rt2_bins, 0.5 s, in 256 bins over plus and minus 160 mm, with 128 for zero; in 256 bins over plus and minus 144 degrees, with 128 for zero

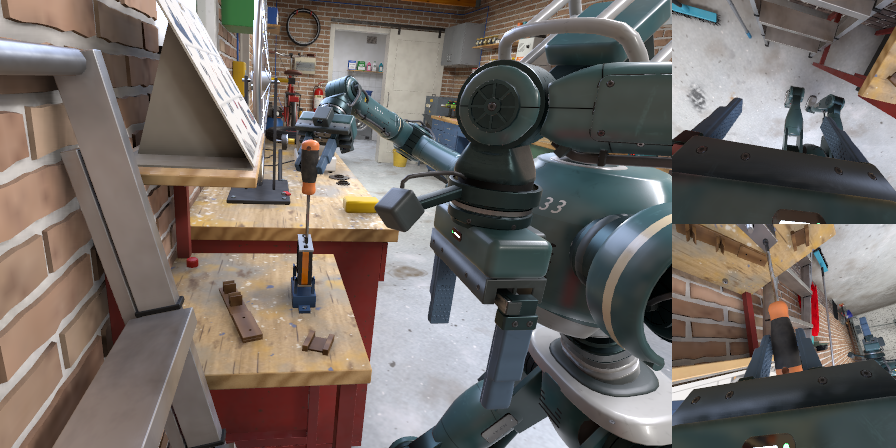R 424 -215 293, 36 70 -62, -89 46 1, 33. L 320 266 227, 0 0 -100, 0 -100 0, 110. Base. Camera 493 573 444, -15 -94 -32, -99 13 6

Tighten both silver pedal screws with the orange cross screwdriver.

0 128 129 123 128 128 121 254 128 128 128 128 128 128 0 128 128 128
